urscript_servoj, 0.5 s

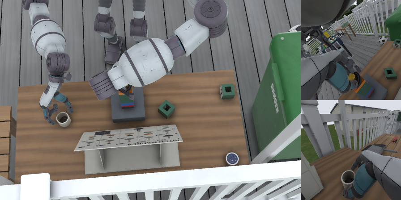R joints 38 23 -27 108 -5 -69 93, 755 -142 51, 43 41 -81, 69 -73 -1, 47, tips 22 11 154, 21 104 154, 9 54 93. L joints 119 33 -101 89 121 -107 -131, 653 146 284, 0 0 -100, 99 -13 0, 25, tips 27 -34 153, 34 -82 155, 8 -79 153. Torso joints 462. Camera 1290 355 1804, -35 -6 -93, -14 99 -1
servoj([0.6649, 0.3975, -0.4783, 1.8775, -0.0911, -1.2112, 1.6302]) # right
rq_move(154) # right
set_thumb([0.022, 0.011, 0.154]) # right
set_index([0.021, 0.104, 0.154]) # right
set_middle([0.009, 0.054, 0.093]) # right
servoj([2.0774, 0.5829, -1.7578, 1.5507, 2.1131, -1.8655, -2.2790]) # left
rq_move(200) # left
set_thumb([0.027, -0.034, 0.153]) # left
set_index([0.034, -0.082, 0.155]) # left
set_middle([0.008, -0.079, 0.153]) # left
set_torso([0.462])

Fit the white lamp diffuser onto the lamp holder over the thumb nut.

servoj([0.6664, 0.3866, -0.4822, 1.8564, -0.1041, -1.1956, 1.6348]) # right
rq_move(219) # right
set_thumb([0.022, 0.026, 0.153]) # right
set_index([0.022, 0.090, 0.154]) # right
servoj([2.0768, 0.5824, -1.7577, 1.5497, 2.1129, -1.8662, -2.2806]) # left
rq_move(153) # left
set_thumb([0.022, -0.024, 0.153]) # left
set_index([0.033, -0.092, 0.155]) # left
set_middle([0.009, -0.092, 0.154]) # left
